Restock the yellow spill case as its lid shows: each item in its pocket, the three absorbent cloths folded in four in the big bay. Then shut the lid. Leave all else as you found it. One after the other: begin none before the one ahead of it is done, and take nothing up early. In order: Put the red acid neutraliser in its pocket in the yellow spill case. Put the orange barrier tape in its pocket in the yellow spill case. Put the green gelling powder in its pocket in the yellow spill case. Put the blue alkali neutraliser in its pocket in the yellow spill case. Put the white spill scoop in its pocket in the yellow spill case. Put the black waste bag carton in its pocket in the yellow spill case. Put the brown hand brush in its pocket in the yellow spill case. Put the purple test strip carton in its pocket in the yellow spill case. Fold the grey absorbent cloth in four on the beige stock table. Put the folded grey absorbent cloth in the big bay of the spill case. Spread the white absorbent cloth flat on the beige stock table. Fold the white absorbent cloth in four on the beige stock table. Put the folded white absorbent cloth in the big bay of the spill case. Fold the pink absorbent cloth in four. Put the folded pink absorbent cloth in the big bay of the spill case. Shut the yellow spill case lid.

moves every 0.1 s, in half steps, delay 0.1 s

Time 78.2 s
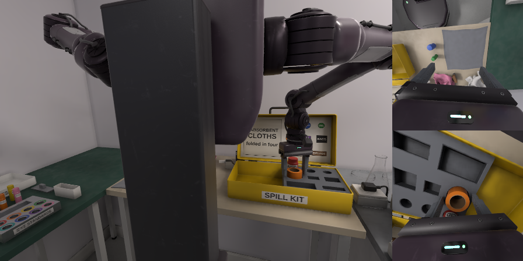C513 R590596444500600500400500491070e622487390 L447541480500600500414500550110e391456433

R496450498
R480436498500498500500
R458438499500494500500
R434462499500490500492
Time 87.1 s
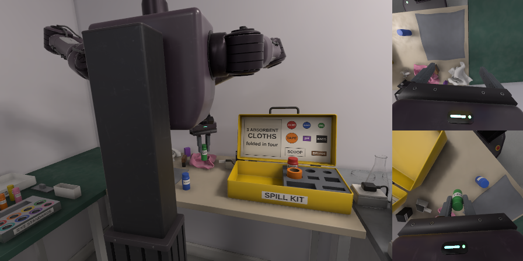C513 R506578472499600500408499461025e572480455 L424541512500600500414500551110e369455466

R593498467500516500500
R593498467500516498500e565492425
R593498467498518498500e563494417
R593498467498518500500e555500411
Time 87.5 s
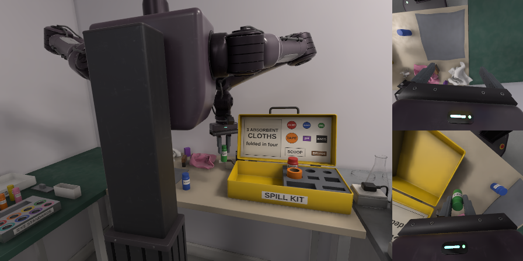C513 R527578465499600500403500474025e589479438 L424541512500600500414500551110e368456466

R593498467500518500500
R593498467500518500500
R593498467500516498500
R593500467500516498500
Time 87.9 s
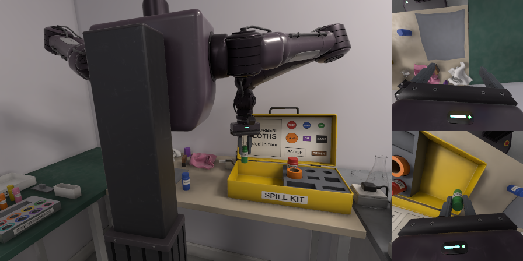C513 R548578458499600500401499488025e601480416 L424541512500600500414500551110e368456466

R593500467500518500500
R592498469500518500500
R592498469500518498500
R592498469500518498500
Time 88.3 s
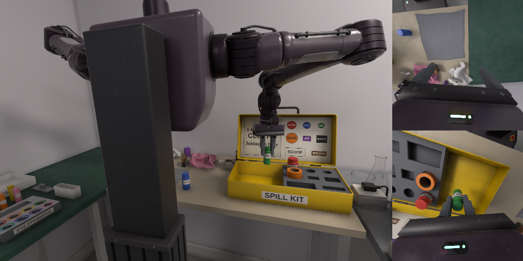C513 R569578452499600500400499501025e605484392 L424541512500600500414500551110e368456466

R591498467500516500500
R594498471500516500500
R594500477500518498500
R594502489498518498500
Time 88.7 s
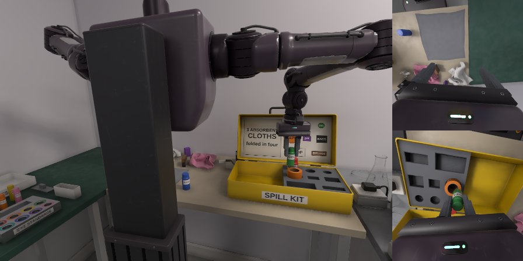C513 R590578445499600500401499514025e603489375 L424541512500600500414500551110e368456466

R596502499498518498500
R596502505500516498500
R594504507502516498500
R578518509500514498500
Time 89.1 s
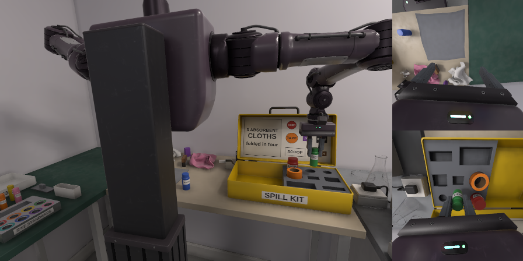C513 R612578444499600500404499527025e603489375 L424541512500600500414500551110e369456466

R558530511500510500500
R534536511
R512536512
R500522506e502496520
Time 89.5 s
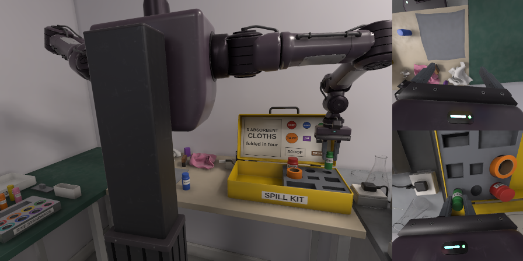C513 R626585447499600500406499535025e605488382 L425541512500600500414500551110e369456466

Re502494510
hold
hold
hold
